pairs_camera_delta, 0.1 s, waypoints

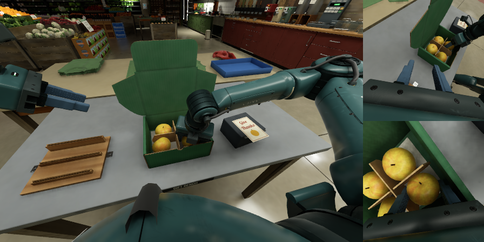R 34 75 462, -6 53 85, 97 23 -7, 66. L -262 -49 316, 59 17 79, 62 54 -57, 44. Base. Head -13 43. Camera 415, 0 -73 -69

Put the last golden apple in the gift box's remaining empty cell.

R: position x=+0 y=+0 z=+0 rotation rx=+0.1 ry=-0.4 rz=-0.3 grip=-5 | L: position x=+0 y=+0 z=+0 | base forward=-1 left=+0 turn_left=+0.0 | head pan=-0.1 tilt=-0.4
